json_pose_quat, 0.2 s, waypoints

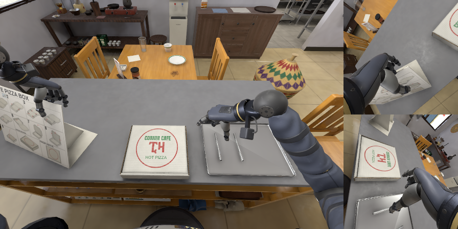R 428 -142 187, 0 0 -100, 53 85 0, 72, tips 15 -12 123, 15 106 123, 6 44 74, -10 40 66, -21 39 59. L 467 462 246, -38 10 -92, -90 21 39, 48, tips 16 -4 124, 15 -90 125, 6 -43 73, -10 -40 66, -21 -39 59. Base. Camera 127 3 640, 64 2 -77, 4 -100 0
{"right": {"position": [0.428, -0.142, 0.187], "rotation": [0.000, -0.277, -0.961, -0.001], "gripper": 0.072, "thumb": [0.015, -0.012, 0.123], "index": [0.015, 0.106, 0.123], "middle": [0.006, 0.044, 0.074], "ring": [-0.010, 0.040, 0.066], "little": [-0.021, 0.039, 0.059]}, "left": {"position": [0.467, 0.462, 0.246], "rotation": [0.120, 0.607, -0.769, -0.157], "gripper": 0.048, "thumb": [0.016, -0.004, 0.124], "index": [0.015, -0.090, 0.125], "middle": [0.006, -0.043, 0.073], "ring": [-0.010, -0.040, 0.066], "little": [-0.021, -0.039, 0.059]}, "base": [0.000, 0.000, 0.000]}

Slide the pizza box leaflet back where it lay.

{"right": {"position": [0.428, -0.141, 0.187], "thumb": [0.016, -0.011, 0.123], "little": [-0.021, 0.039, 0.060]}, "left": {"position": [0.467, 0.462, 0.247], "rotation": [0.122, 0.607, -0.769, -0.157], "gripper": 0.049, "thumb": [0.015, -0.003, 0.125], "index": [0.014, -0.091, 0.126], "middle": [0.006, -0.044, 0.075], "little": [-0.021, -0.038, 0.058]}}
